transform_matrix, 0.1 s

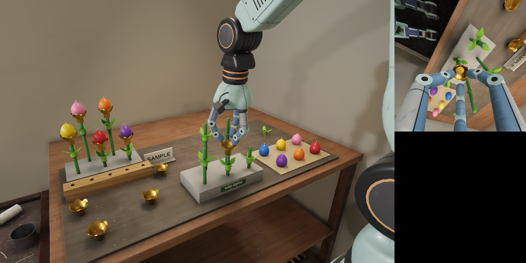R 334 -107 170, 8 -3 -100, 94 -33 9, 26, tips 0 -21 147, 19 11 147, -18 11 147. Base. Camera 31 407 452, 57 -71 -41, -79 -62 -2
matrix: 0.331 0.940 0.081 0.334 0.944 -0.329 -0.034 -0.107 -0.006 0.088 -0.996 0.170; gripper: 0.026; thumb: 0.000 -0.021 0.147; index: 0.019 0.011 0.147; middle: -0.018 0.011 0.147
base: 0.000 0.000 0.000

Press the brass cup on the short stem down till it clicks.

matrix: 0.331 0.940 0.080 0.334 0.944 -0.329 -0.034 -0.108 -0.005 0.087 -0.996 0.168; gripper: 0.015; thumb: 0.000 -0.018 0.147; index: 0.016 0.009 0.146; middle: -0.016 0.009 0.146
